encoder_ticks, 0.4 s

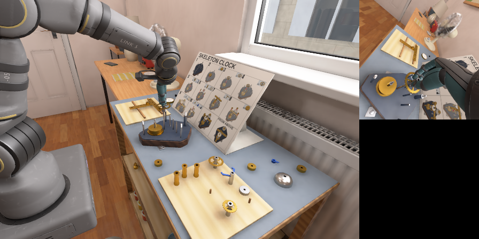R joints 29 13 37 106 32 50 -80, 462 130 146, 0 0 -100, 38 92 0, 4, tips 12 31 105, 20 47 105, 5 49 106. Torso joints 449. Base. Camera 220 -437 428, 42 76 -50, 88 -48 1
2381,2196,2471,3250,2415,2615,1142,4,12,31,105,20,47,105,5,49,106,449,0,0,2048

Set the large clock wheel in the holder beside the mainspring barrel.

2377,2228,2471,3277,2418,2565,1113,0,13,36,104,20,45,105,5,46,105,449,0,0,2048
